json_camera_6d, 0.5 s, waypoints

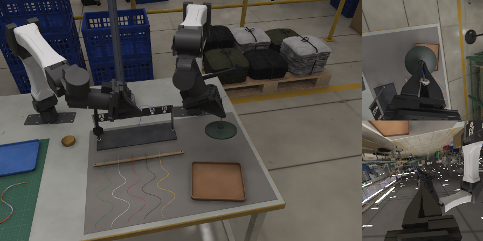R -123 -18 851, 96 5 28, -19 -61 77, 0. L 125 -19 862, 39 82 42, -20 52 -83, 3. Camera 1581, 0 -75 -66
{"right": {"position": [-0.123, -0.018, 0.851], "rotation": [-0.209, 0.791, 0.575, -0.193, -0.609, 0.769], "gripper": 0.000}, "left": {"position": [0.125, -0.019, 0.862], "rotation": [0.899, -0.240, -0.365, -0.198, 0.522, -0.830], "gripper": 0.003}}

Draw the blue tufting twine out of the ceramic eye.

{"right": {"position": [-0.183, -0.069, 0.801], "rotation": [-0.258, 0.773, 0.579, -0.126, -0.621, 0.773], "gripper": 0.000}, "left": {"position": [0.125, -0.019, 0.862], "rotation": [0.899, -0.240, -0.365, -0.197, 0.522, -0.830], "gripper": 0.000}}
